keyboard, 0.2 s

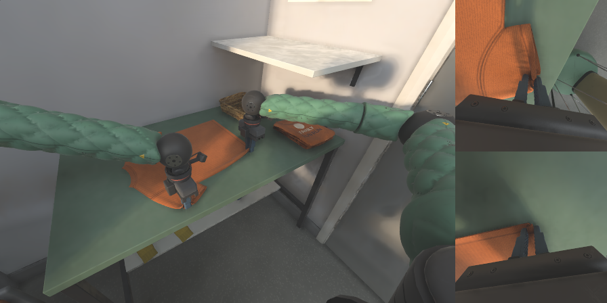R 96 496 655, 0 100 0, 59 0 -81, 13. L -132 496 370, 0 100 0, 59 0 -81, 13. Base. Head -21 38. Camera 511, 0 62 79, 100 0 0

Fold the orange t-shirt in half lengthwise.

R> a2 w1 x7 L> a1 f1 w2 x7
